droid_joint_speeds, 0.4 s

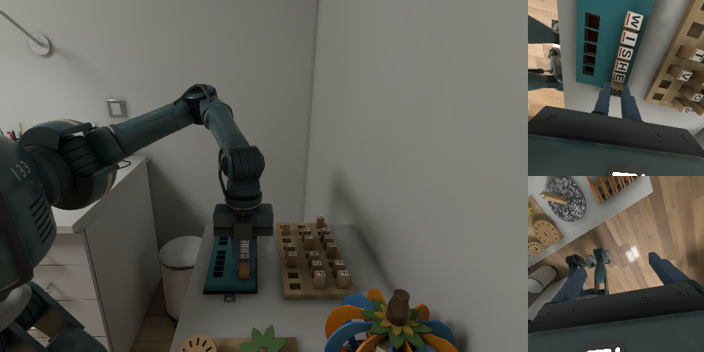R joints 163 57 -135 95 -55 108 -152, 373 -361 290, 0 0 -100, 0 -100 0, 110. L joints 120 50 -121 114 -75 76 -19, 417 219 47, 0 -2 -100, 97 26 0, 19. Torso joints 264. Base. Camera 564 -266 432, -20 91 -36, 97 22 1

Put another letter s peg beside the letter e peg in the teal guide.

[0.00, 0.00, 0.00, 0.00, 0.00, 0.00, 0.00, 0.00, -0.05, -0.01, -0.02, 0.00, -0.05, -0.05, 0.02, 0.91, 0.000, 0.000, 0.000, 0.000]
